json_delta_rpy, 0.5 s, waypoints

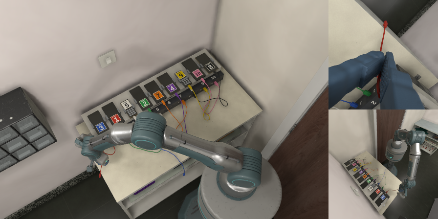R 503 458 960, 13 2 -99, 90 42 13, 1. Base. Camera -120 429 2403, 42 -24 -88, -55 -84 -3

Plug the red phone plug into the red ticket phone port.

{"arm": {"position": {"x": 8.1, "y": -27.1, "z": 59.2}, "rotation": {"roll": 1.2, "pitch": 1.9, "yaw": 13.3}, "grip": 0.00}, "base": {"forward": 0.1, "left": 0.0, "turn_left": 0.0}}
